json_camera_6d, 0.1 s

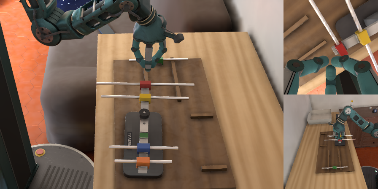R 19 -87 1197, -3 78 62, -88 27 -39, 6, tips 0 -13 152, 9 5 152, -9 5 151. Camera 916, 2 -73 -68
{"arm": {"position": [0.019, -0.087, 1.197], "rotation": [0.477, 0.556, -0.681, -0.879, 0.275, -0.391], "gripper": 0.006, "thumb": [0.000, -0.013, 0.152], "index": [0.009, 0.005, 0.152], "middle": [-0.009, 0.005, 0.151]}}

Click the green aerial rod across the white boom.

{"arm": {"position": [0.031, -0.116, 1.238], "rotation": [0.492, 0.535, -0.687, -0.870, 0.274, -0.410], "gripper": 0.042, "thumb": [0.000, -0.029, 0.152], "index": [0.025, 0.014, 0.152], "middle": [-0.025, 0.015, 0.153]}}
